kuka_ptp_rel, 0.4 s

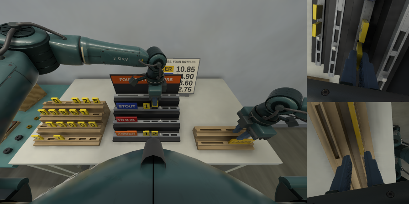R joints 102 88 -118 128 -99 76 -49, 315 -358 99, 0 2 -100, -100 0 0, 22. L joints 100 11 -106 88 -79 76 -16, 451 -7 153, 0 0 -100, 100 0 0, 7. Torso joints 425. Base. Head 0 48. Camera 108 0 531, 67 0 -74, 0 -100 0

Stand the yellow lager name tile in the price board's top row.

R: PTP_REL {A1 -1.85, A2 2.85, A3 -0.62, A4 -1.85, A5 -1.63, A6 -1.65, A7 -4.12}
L: PTP_REL {A1 0.05, A2 -0.02, A3 0.01, A4 0.10, A5 -0.01, A6 0.02, A7 0.12}
L: GRIP(0.0)
